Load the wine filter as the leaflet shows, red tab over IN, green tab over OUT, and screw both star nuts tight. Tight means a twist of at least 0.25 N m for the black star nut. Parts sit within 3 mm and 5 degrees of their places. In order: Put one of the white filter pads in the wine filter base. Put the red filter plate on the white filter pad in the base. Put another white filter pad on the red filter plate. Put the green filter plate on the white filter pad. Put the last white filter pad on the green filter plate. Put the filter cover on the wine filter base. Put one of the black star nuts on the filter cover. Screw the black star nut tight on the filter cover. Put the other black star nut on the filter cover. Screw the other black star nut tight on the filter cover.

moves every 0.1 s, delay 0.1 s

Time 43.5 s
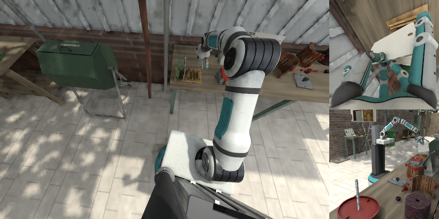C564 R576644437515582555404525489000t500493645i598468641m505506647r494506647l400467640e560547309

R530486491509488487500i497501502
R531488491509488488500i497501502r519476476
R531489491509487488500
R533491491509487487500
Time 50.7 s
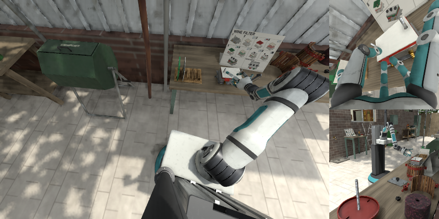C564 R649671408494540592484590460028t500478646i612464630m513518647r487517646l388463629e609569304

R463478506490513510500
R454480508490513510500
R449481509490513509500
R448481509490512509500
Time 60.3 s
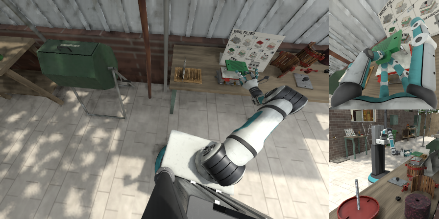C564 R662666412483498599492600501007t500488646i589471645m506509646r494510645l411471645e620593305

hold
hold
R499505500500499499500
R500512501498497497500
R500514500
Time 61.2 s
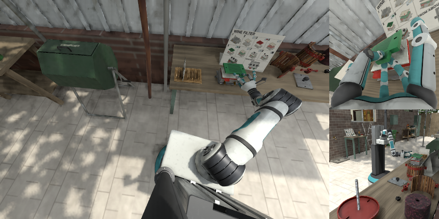C564 R662674412480502598494600497007t500488646i589471645m506509646r494510645l411471645e621599305

R499501500
Rt500531474r508475481
hold
R499499499
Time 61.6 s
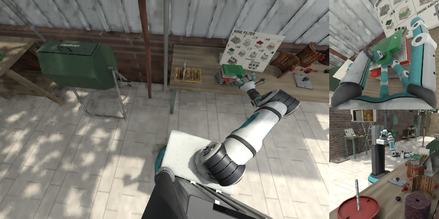C564 R662675412480502598494600497007t500488646i589471645m506509646r494510645l411471645e621600305

R499505499
R499511499500500499500m491475482r507475482
R499514499
R499512500500500498500
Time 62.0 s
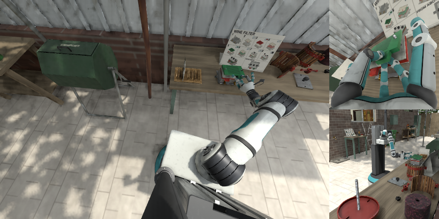C564 R662678412481502598495600497007t500488646i589471645m506509646r493510645l411471645e621602306

R499510499500500497500
R499508499499500497500t500525482m493480488r509483488
R499505499499500498500t500509495m498493496r502493496
R500502498t500499500m500500499r500500499
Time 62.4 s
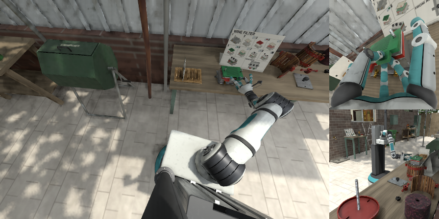C564 R662683412481504598499600496008t500489646i589471645m507510646r493510645l411471645e621605306

R500499497m500500499r499500499
R500499497t500499500
R500498496m501499499r500500499
R500499494t500497499m502501499r498501499
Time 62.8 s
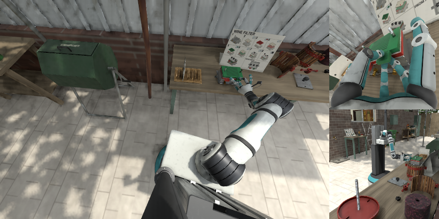C564 R662683412481504598499600495012t500486646i589471645m507512646r492512645l411471645e622606306

R501498489t500494499i508497496m504504499r496504500l492497496
R502498484t500494500i513496492m505505500r495505501l487496492
R504498479t500496501i518494488r495505502l484495489
R504499477t500499501i515495489r498502501l485495489
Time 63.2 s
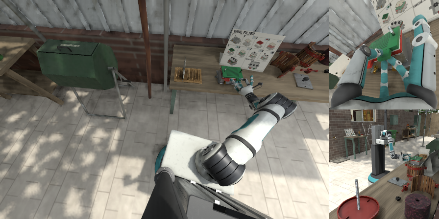C564 R663683408481504598499600495022t500481646i595469642m510515645r489515645l405469643e623604304

R502499484i511497492m500500501r500500501l489496491
Ri507498495r501499500l492497494
hold
Rr501499500
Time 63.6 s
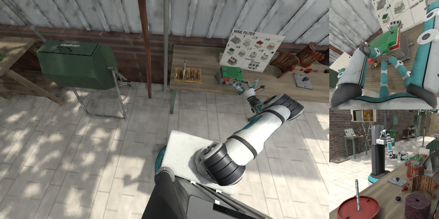C564 R664683401481504598499600495026t500480647i611464631m512517647r487517647l390464631e625601301

R499498499t500501500i501500499m499499500r501499500l499500499
R499494499498502502500t500503499m498498499r501498499l500501500
R499489499495505504500t500506497i499500500m497495497r503496497l503501503
R498483498492508507500t500500501i503499497m500499500r501499500l499500500
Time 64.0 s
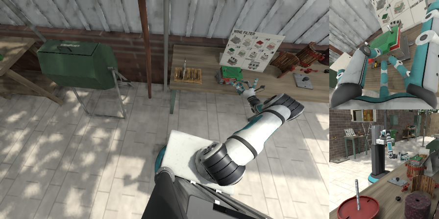C564 R664683401482505598498600494023t500481646i611464631m512516647r488516646l388464630e624600301

R498479498490510509500t500498501
R494476499489510509500i502499498
R489476501489511510500i504499496
R481478505489511510500i503499497m500501500
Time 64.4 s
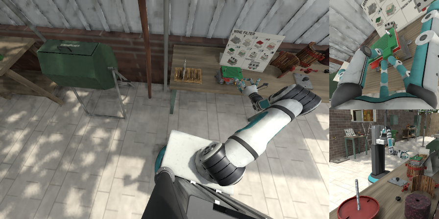C564 R664675401493517598485597482021t500481647i611464631m511515646r489515646l388464630e620583301

R472481509488510510500
R463483513487509511500l498499498
R457484515488509511500
R453484517488509511500
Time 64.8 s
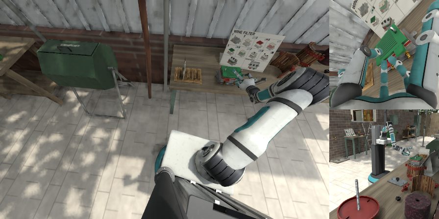C564 R653668405504534594466589470022t500481647i611464631m511515646r489515646l388464630e608565302

R452484518488509511500l500500499
R452484518489510510500
R451485518490510510500
R450486518491510510500
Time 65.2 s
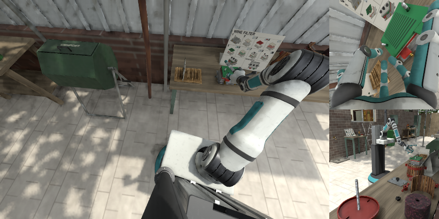C564 R634662412510550586448576462022t500481647i612464630m511515646r489515646l388464630e591552304

R451487519491511510500l500500501
R451489519491511510500
R451490519492511510500l500500501
R451491520492512511500
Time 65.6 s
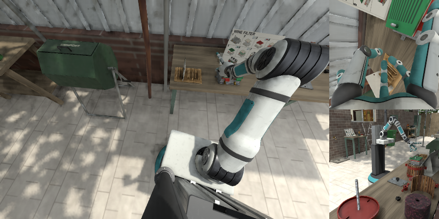C564 R613657420515563576431562462022t500481647i612464630m511515646r489515646l387463629e577546305

R451492520492512511500
R452494520493512511500l499500499
R452496519493512511500
R452498519493512512500
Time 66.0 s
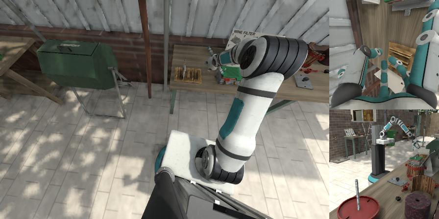C564 R592655429517573566416546470022t500481647i612464630m511515646r489515646l388464630e566546308

R453498519493513512500l498499498
R454499519493513512500
R455499519493512512500
R456499519493512512500l500500499
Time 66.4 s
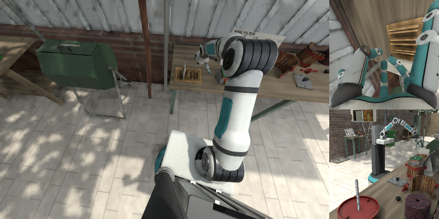C564 R572655437515583554405528484022t500481647i612464630m511515646r489515646l388464630e558552314

R458500519493512512500
R460503518493512512500
R465507515493512511500
R478512509494510509500l500500501
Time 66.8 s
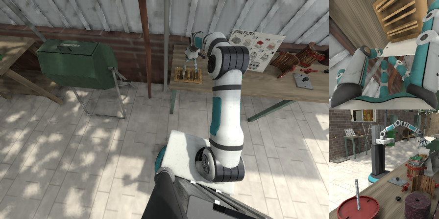C564 R553656445509590543400510500022t500481647i612464630m511515646r489515646l388464629e552563323

R490515504495507507500
R498510501497504504500l500500501
R500503499
hold
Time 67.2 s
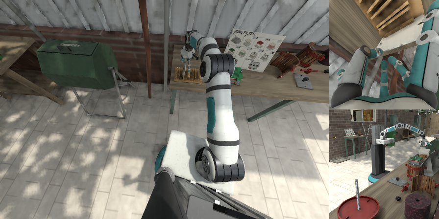C564 R547661448504594534401500511022t500481647i612464630m511515646r489515646l387463629e550573328

Rl499500499
hold
hold
R502499499l498499498
R503499499
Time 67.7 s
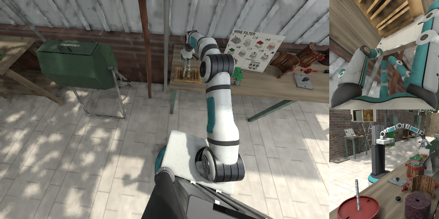C564 R547661448504594535401500511022t500481647i612464630m511515646r489515646l389464631e550573328

hold
Rl499500499
hold
hold
R500508498
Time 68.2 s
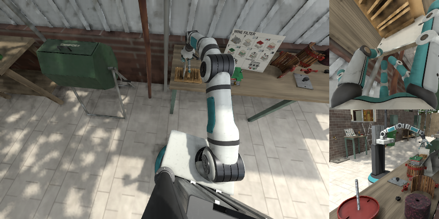C564 R547662448504594535401500511022t500481647i612464630m511515646r489515646l387463629e550573328

R500516498t500502500i501499499m499499500r501499500
R500520498t500505500m497496500r503496500
R500515498501500500500
R501509498t500505500i501500499m497496500r503496500
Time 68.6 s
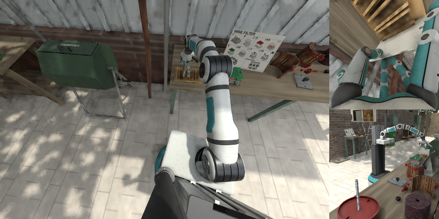C564 R547668448504594535401500511017t500484647i612463630m510514647r490513647l387463629e550575329

Rt500505500m497496500r503496500
Rt500505500m497496500r503496500
R500498499t500505500m497496500r503496500
Rt500505500m497495500r504495500
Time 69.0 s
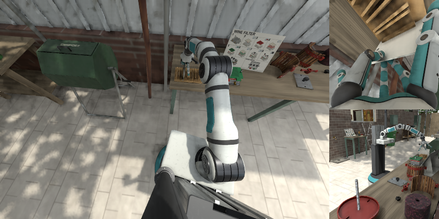C564 R547670448504594535401500511006t500490647i611464631m507509647r493509647l387463629e550576330

Rt500502500m496495501r505494502
Rt500506496m494493497r505494496l501500501
Rt500519487i499500501m488485487r511485486l504501504
R501497499t500530476i496501503m483478477r518477474l506502505
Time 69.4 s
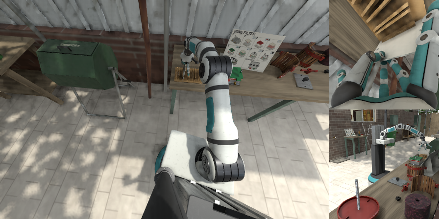C564 R547670448504594535401500511002t500491647i611464631m506507649r494507650l387463629e550576330

R501487499t500532472i493502506m482476474r519475472l507502506
R501474498t500531473i493502505m482475475r519475474l506502505
R503461497502499500500t500530475i494502505m482475476r519475475l506502505
R506454497503498498500i494502505l506502505
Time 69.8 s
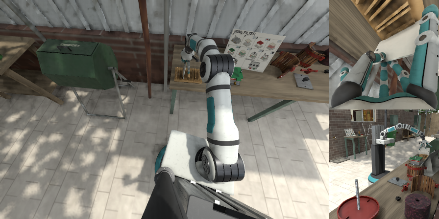C564 R547661447504593536401500510000t500494645i603466637m505507647r494507647l395466636e551571327

R516461494506494494500i494502504l506502504
R524474491508490490500i497501502
R529483489508488489500i498501501
R529485489508488489500i497501502l504501502
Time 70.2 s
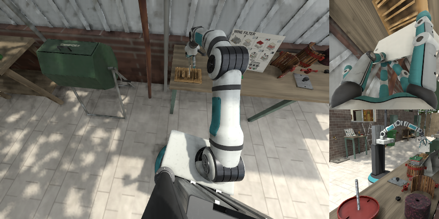C564 R555649446509589545400510500000t500494645i599468641m505507647r494507647l401468640e552561322

R530486490508488488500l505502503
R529486490508488488500
R529487490508488488500l505502503
R530487489509488488500
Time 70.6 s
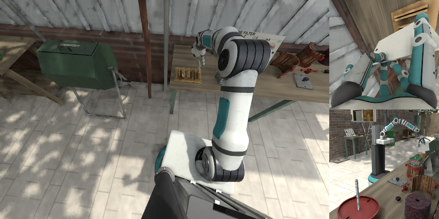C564 R567643442514581557405527485000t500494645i596469642m505507647r494507647l406470643e556551314

R530488489509488488500
R531488489508488489500
R531490490507488489500
R532492490508488488500
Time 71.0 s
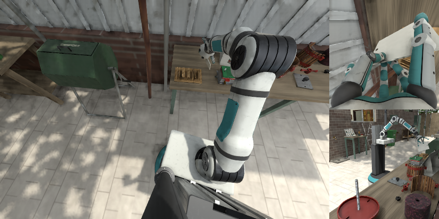C564 R580638438515571569415545473000t500494645i595469643m505507647r494507647l408471644e560545307

R533495489508488488500
R534496489508488488500
R535499489507488488500
R536502489507488488500
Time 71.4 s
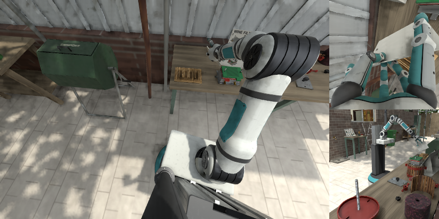C564 R593637435514560579431563465000t500494645i595469643m505507647r494507647l408471645e566542303

R537505488507488488500
R538508488508488488500
R539512488508487488500
R540516488508487488500
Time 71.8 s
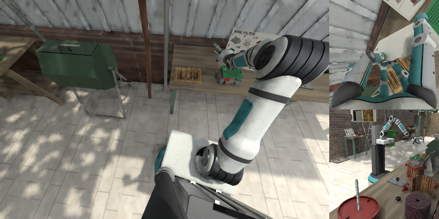C564 R609639431508549587451578461000t500494645i595469643m505507647r494507647l408471645e574543302

R541520487508488488500
R541522487509488489500t500530474r518475476
R541523487510488490500
R540524487510488490500
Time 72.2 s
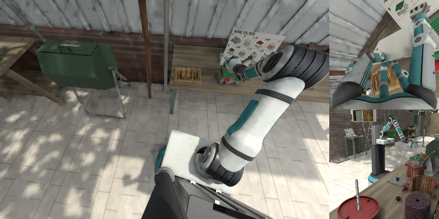C564 R625648426499537593472589464000t500494645i595469643m505507647r494507647l408471645e587551305

R538524488511488489500
R536523489511489489500
R532525490511489490500
R526526492511489491500
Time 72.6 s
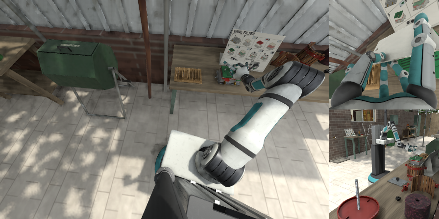C564 R641658421487524596492596475000t500494645i595469643m505507647r494507647l408471645e603566308

R517527494510491493500
R508523497507493494500
R502513498504496497500
hold
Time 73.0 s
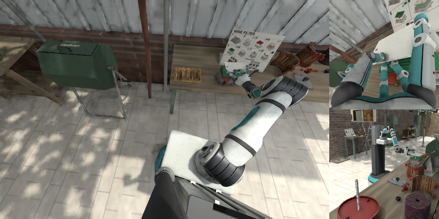C564 R647669420476514596505599486000t500494645i595469643m505507647r494507647l408471645e613584309

R499499499
R499499500500500500500
hold
R499500500
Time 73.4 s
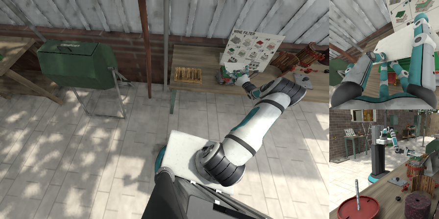C564 R647669420476513596505599487000t500494645i595469643m505507647r494507647l408471645e614586309

R499503501501501501500
R499507503501502502500t499531474r519476477
R499508502497502502500
R500505501493501502500
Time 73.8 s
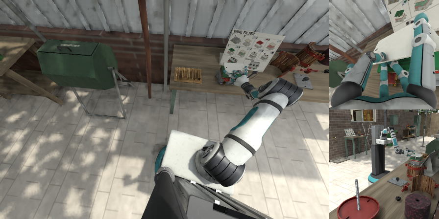C564 R646672421477513596502599487000t500494645i595469643m505507647r494507647l408471645e613588310

R500503500490500501500
R500503500490500501500
R500502500494500500500
hold
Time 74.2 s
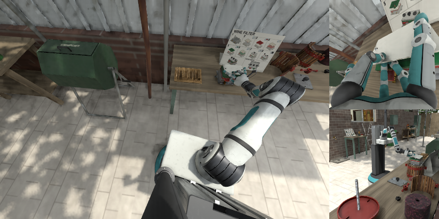C564 R647674421477525594500597475000t500495645i595469643m505508647r494508648l408471645e613585310

hold
hold
R499499500497500500500
R499499500495500500500
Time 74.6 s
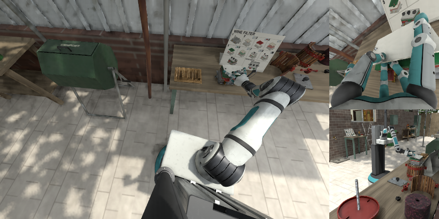C564 R647674421477526594501596473000t500495645i595469643m505508647r494508648l408471645e612585310

R499499500495500500500
R499500500496500500500t499523482m486479483r515480483
R500498500497500500500t500509495m495492495r505493495
R499497499t500499500m500501500r500501500
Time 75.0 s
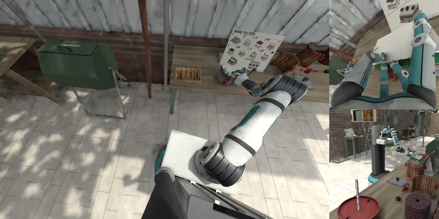C564 R647675421477532592501594467000t500494645i595469643m505508647r494508648l408471645e612583310

R499498497
R499500494t500499499m500500499r500500499
R499500491m500500499r500500499
R499501489t500498499m501501499r499501499
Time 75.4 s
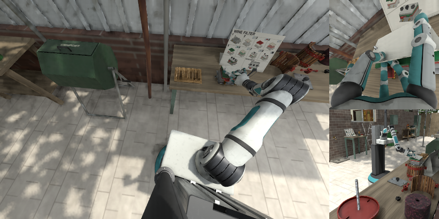C564 R647674420477533592501594466006t500492646i595469643m507510648r493510648l408471645e611582309

R499504490t500493500i506498496m503504499r497504499l493498496
R498506490t500491501i509497493r498503499l488496492
R498506490t500494501i513496491m502502499l487496492
R499503489t500498501i512496491m501501500l488496491
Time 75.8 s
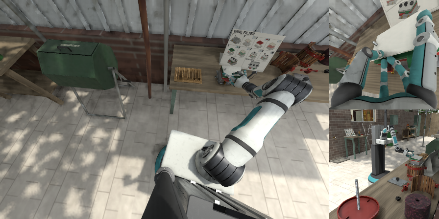C564 R646677416477533592501594466015t500485646i601467639m509513647r491513647l401468640e612581308

R498500485i509497493l490496491
R497495480l495498496
R497486475i502500498
R497481473
